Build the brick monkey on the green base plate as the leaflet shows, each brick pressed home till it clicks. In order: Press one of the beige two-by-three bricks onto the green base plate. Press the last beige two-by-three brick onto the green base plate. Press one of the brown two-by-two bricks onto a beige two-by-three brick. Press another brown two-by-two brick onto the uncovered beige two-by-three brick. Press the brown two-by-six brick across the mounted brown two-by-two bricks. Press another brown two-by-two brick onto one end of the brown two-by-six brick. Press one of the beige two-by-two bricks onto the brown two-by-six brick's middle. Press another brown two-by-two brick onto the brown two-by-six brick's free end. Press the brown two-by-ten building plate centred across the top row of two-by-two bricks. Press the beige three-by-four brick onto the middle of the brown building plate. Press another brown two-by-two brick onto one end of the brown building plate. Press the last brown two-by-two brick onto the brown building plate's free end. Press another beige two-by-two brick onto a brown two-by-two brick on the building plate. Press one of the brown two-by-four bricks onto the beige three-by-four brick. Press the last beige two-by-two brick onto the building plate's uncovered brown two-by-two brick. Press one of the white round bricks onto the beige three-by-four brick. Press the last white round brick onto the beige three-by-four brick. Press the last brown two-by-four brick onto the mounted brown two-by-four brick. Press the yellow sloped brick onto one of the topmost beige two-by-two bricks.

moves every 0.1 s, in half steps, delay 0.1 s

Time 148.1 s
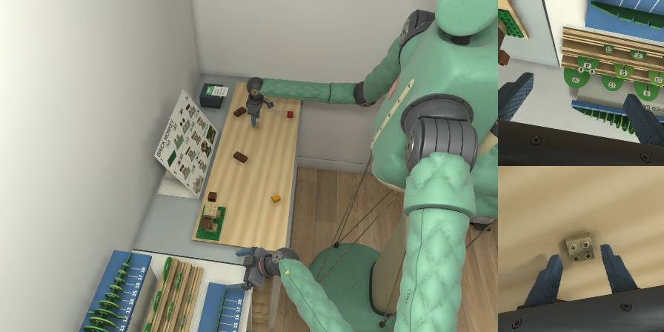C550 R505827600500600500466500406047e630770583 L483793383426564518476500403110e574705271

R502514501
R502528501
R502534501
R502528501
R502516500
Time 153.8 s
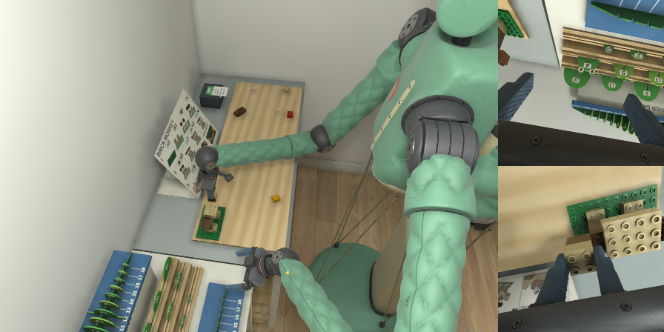C550 R459807472500600500485500401030e574776520 L483793383426564518476500403110e574705271

hold
R504496501
R504488501
R504466501
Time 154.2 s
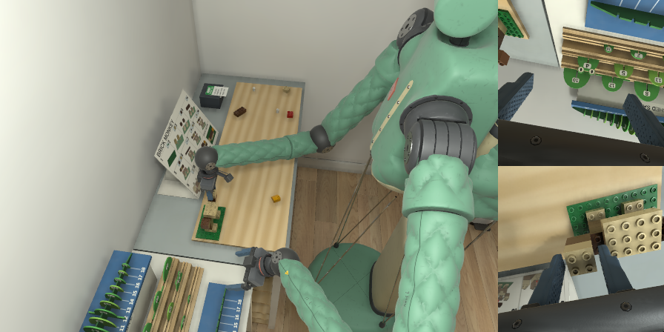C550 R459807472500600500485500401041e574776520 L483793383426564518476500403110e574705271

R504440507500496500506
R504418526500490500500
R509414551500486500500
R514436581500484500500
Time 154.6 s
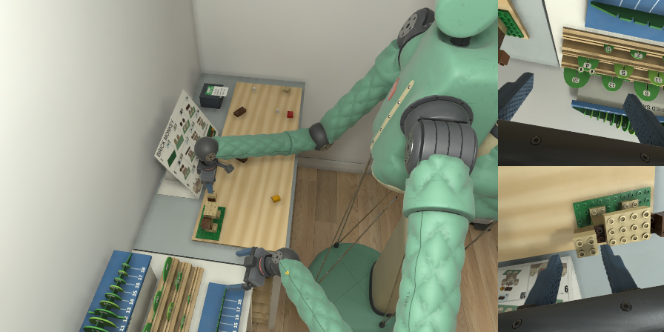C550 R460792477500600500491500400047e571774524 L483793383426564518476500403110e574705271

R519468602500482500500e505490579
R521492616500482500500
R521502618500482500500
R521510616500484498500
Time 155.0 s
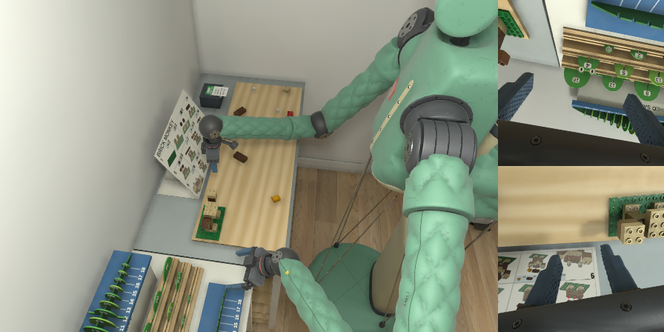C550 R463789499499600500504500400047e576773542 L483793384426564518476500403110e574705271

R520514613500484500500
R518518613500482500500
R519520611500482500500
R520520614500484500500
